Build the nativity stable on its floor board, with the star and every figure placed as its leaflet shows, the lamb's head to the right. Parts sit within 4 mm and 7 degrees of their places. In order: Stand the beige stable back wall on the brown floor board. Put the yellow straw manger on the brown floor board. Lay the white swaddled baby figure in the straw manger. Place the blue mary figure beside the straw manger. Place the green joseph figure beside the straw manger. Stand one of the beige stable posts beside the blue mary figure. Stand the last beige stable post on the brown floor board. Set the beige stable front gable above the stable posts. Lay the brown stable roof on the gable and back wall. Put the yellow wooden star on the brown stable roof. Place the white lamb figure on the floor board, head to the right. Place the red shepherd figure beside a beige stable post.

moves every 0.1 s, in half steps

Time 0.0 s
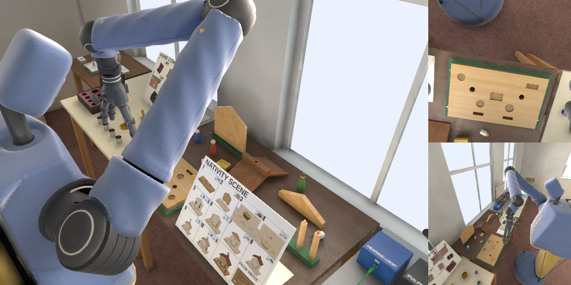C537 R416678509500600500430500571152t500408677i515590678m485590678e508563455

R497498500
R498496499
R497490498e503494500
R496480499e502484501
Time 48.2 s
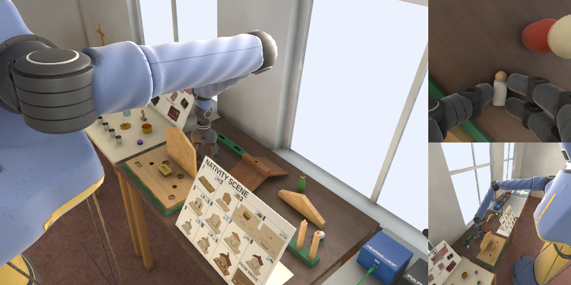C537 R486759559500600500600500495013t500482677i515518678m485517678e528599488

Rt500508496i500495497m500494497
Rt500509496i500494497m500493497
R497496500i500493498
R496486498t500508497m500493498
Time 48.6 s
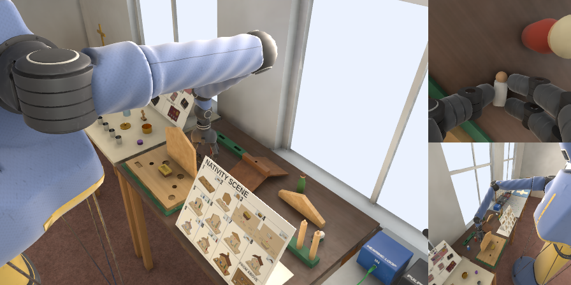C537 R486758559500600500600500495012t500483676i515518678m485517678e528599488

R496474498
R499470499
R500476500
R497486500
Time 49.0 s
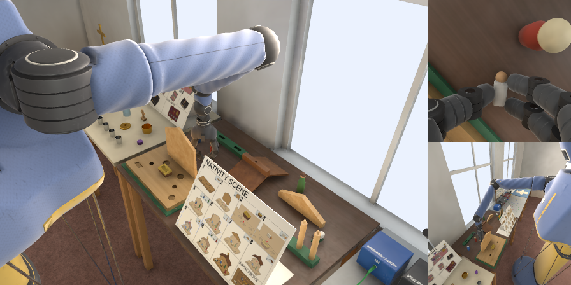C537 R486753559500600500600500495012t500483676i515518678m485517678e530596487

hold
hold
hold
R497480497
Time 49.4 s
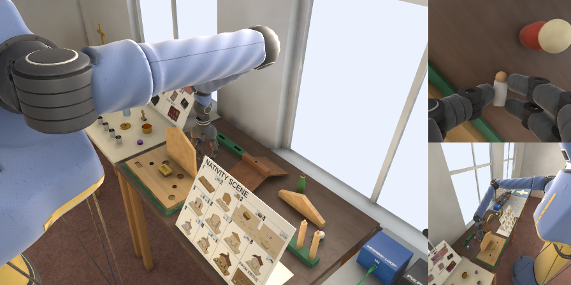C537 R486753559500600500600500495012t500483676i515518678m485517678e529595488

R497460497500506500500
R497442497500518500500
R496434493500528500500
R497430489499534499500
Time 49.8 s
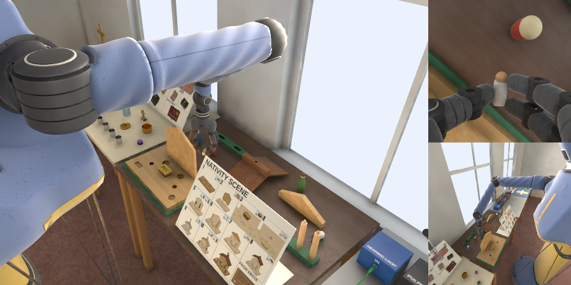C537 R486740557500600500598500480012t500483676i515518678m485517678e533589484

R498426486499538499500
R496426484500538500500
R498428480500538500500
R496428479499538499500e518464478
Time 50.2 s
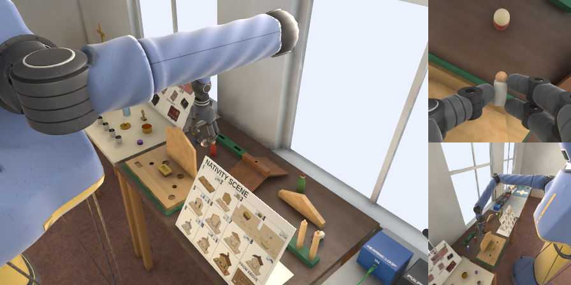C537 R486727554501600501590499456012t500483676i515518678m485517678e539582478

R494430476497538500500
R491430476497536500500
R487432471497536500500
R480434470499538499500
